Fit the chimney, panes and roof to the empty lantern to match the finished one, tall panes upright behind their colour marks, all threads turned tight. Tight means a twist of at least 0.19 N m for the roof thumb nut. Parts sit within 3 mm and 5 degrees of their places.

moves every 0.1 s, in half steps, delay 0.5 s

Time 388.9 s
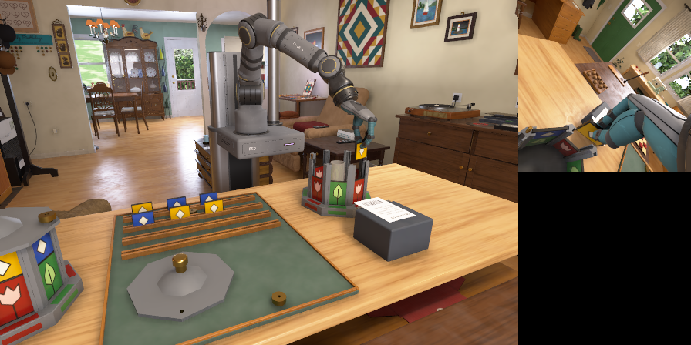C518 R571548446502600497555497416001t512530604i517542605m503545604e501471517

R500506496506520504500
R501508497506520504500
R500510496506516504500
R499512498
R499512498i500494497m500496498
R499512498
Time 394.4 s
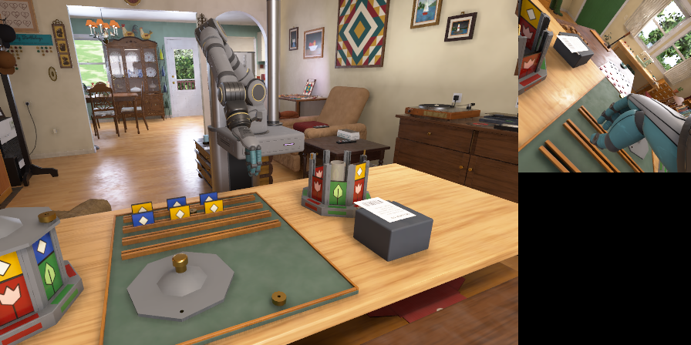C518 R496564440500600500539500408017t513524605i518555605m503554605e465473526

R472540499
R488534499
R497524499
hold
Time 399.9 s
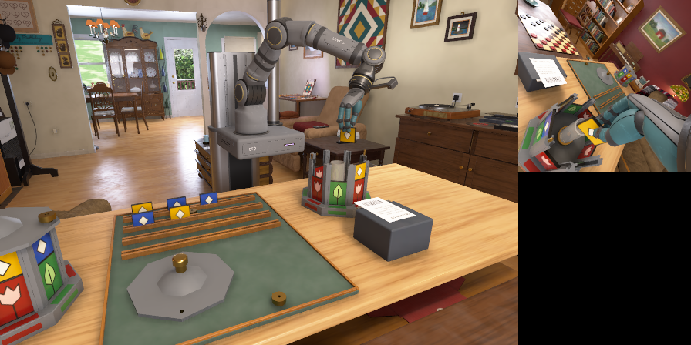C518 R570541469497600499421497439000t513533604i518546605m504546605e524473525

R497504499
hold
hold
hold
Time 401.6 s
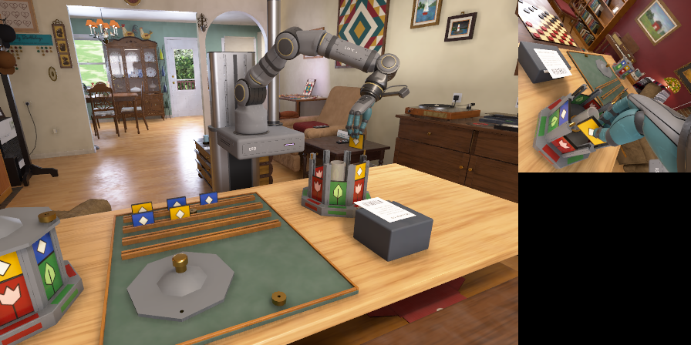C518 R576547472495600503417498444000t513533604i518546605m504546605e531480522

R497512499t503512496m500496499
hold
hold
hold
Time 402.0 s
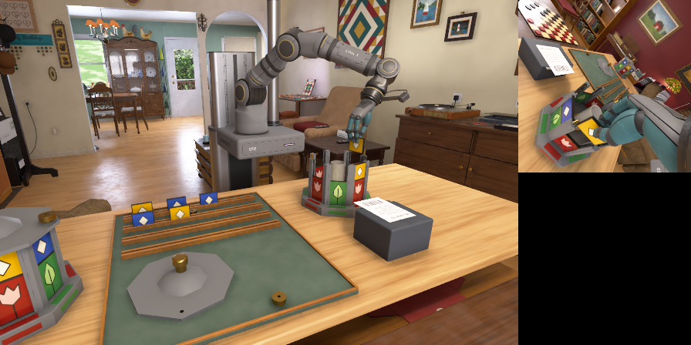C518 R576550472495600504417498444000t513533604i518546605m504546605e532481521

hold
R497506499
R497512499
R497526499
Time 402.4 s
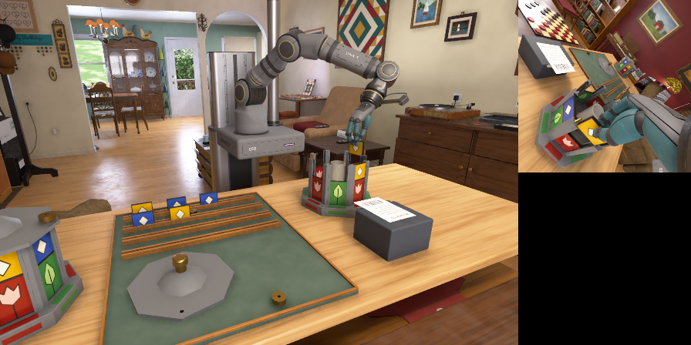C518 R576552472495600504417498444000t514533604i519546605m504546606e532482521

R499536498
R499542498e504518487
R499544498t501509497i499494497m500497498
R497536499t500503499i500498499m500499499
R497528499t500499500i500501500m500501500
R498516501i500501500m500501500
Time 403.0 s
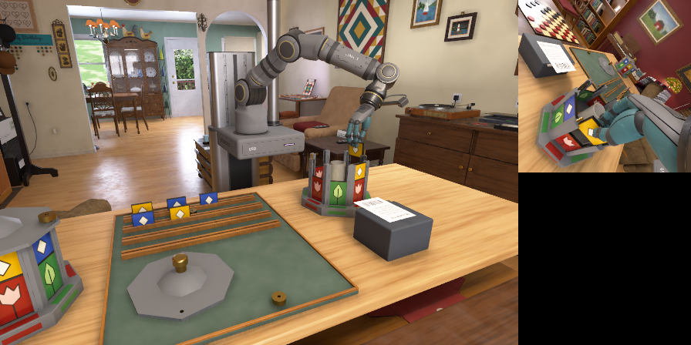C518 R576554472495600504417498444000t514533604i519546605m504546606e532482521

Rt501499500i500502500m500502500
Rt501498500i500503500m500503500
Rt500494500i500506500m500506500
Rt499493500i500506500m500506500
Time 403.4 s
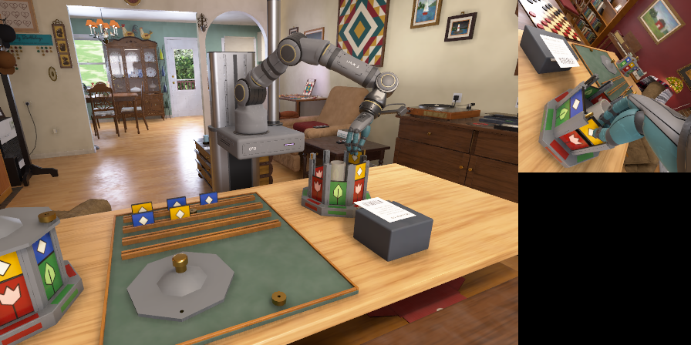C518 R576560472495600504417498444001t514533605i518546605m504546605e533485519

hold
Ri499502500
R499498498
R499490498
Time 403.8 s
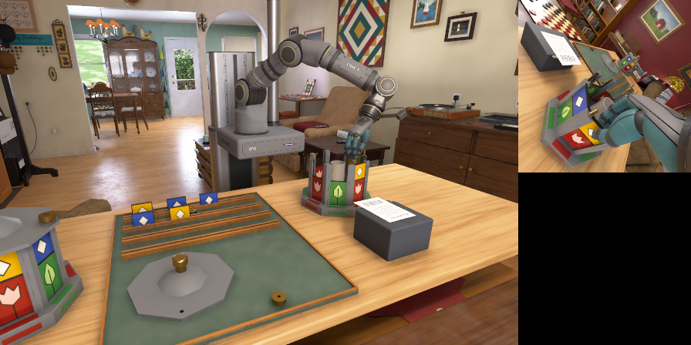C518 R576562472495600504417498444005t514531605i519548605m504549605e533485519

R499480498
R497460499
R494442496500498500500
R482432491500494500500
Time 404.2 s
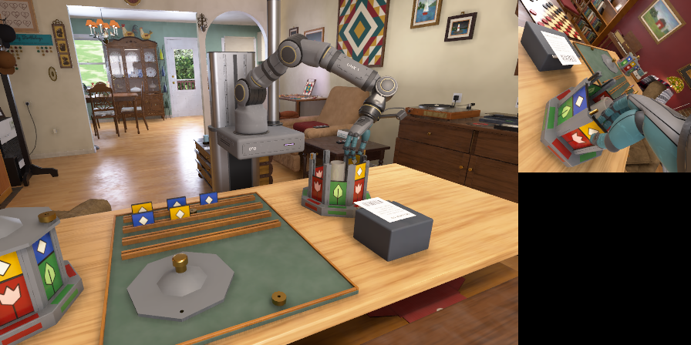C518 R576562472495600504417498444018t513524605i518554605m504554606e533486519

R469434484500488500500
R445450472501480497500
R424468461501472497500
R399486448501464497500
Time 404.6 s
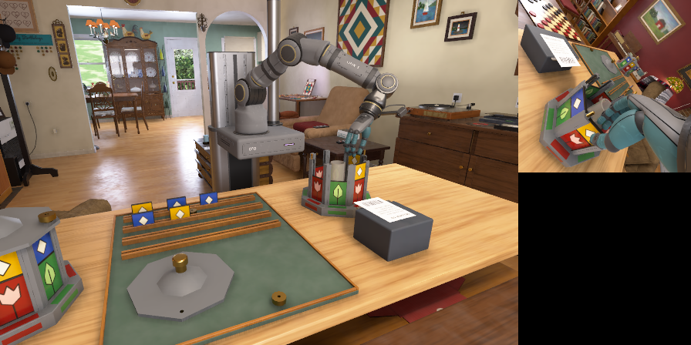C518 R576559472495600504417498444018t513524605i518554605m504555606e533485519

R381496440501456497500
R366500436501452497500e405442526
R356502439501448497500
R350504444501446497500
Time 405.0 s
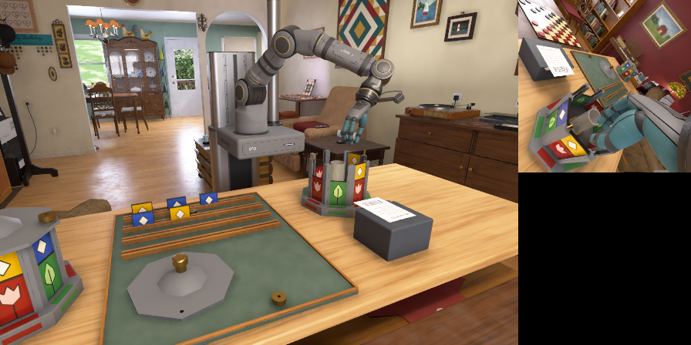C518 R571550469495600504421498439018t513524605i518554605m504555606e529479521

R347508452501446497500
R346518462498446496500
R346528471498446496500
R346538480498446496500
